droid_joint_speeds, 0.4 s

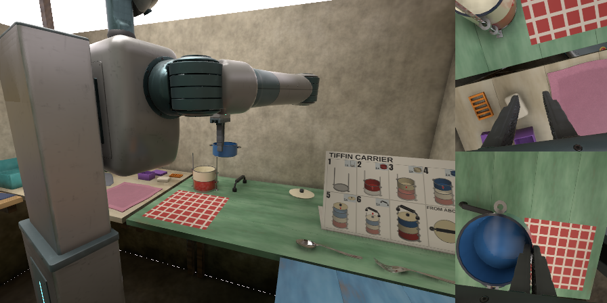R joints 93 16 -88 115 94 -92 -7, 472 6 247, -1 -1 -100, -96 -27 1, 4. L joints 77 70 -92 133 -102 83 -15, 422 349 127, 0 0 -100, -98 -20 0, 42. Torso joints 737. Base. Camera -256 -551 437, 80 57 -22, 58 -81 2

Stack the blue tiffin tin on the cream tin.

[0.00, -0.52, 0.01, -0.47, -0.02, 0.00, 0.07, 1.00, 0.00, 0.00, 0.00, 0.00, 0.00, 0.00, 0.00, 0.67, 0.000, 0.000, 0.000, 0.000]
